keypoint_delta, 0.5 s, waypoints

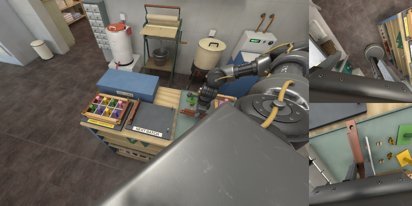R 275 643 406, -1 100 1, 29 -1 96, 20. L -603 248 -64, 0 100 0, 81 0 59, 110. Base. Head -36 53. Camera 1607, 0 80 61, 100 0 0

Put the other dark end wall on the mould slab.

R413483495497499527509500470 L499500500 B500500500
